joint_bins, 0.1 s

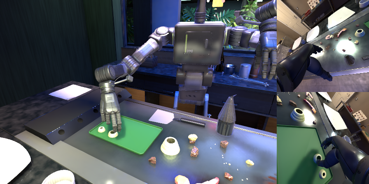R joints 60 29 -29 53 59 -69 -30, 660 -307 875, 0 0 -100, 86 52 0, 51, tips 15 14 124, 24 80 125, 6 80 125, -10 40 66, -21 39 60. L joints 84 48 -54 110 63 -98 50, 504 222 1099, 0 0 -100, -100 0 0, 96, tips 15 12 123, 21 -106 124, 4 -106 125, -13 -107 122, -28 -104 102. Torso joints 289. Base. Camera 1230 -24 1296, -88 -28 -40, -29 96 -3

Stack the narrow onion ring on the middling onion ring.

127 128 129 125 129 129 124 134 128 128 128 128 128 128 128 128 128 128 128 128 128 128 128 128 128 128 128 128 128 128 255 128 128 128 128 128 128 128 128 128 128 128 128 128 128 128 128 128 128 128
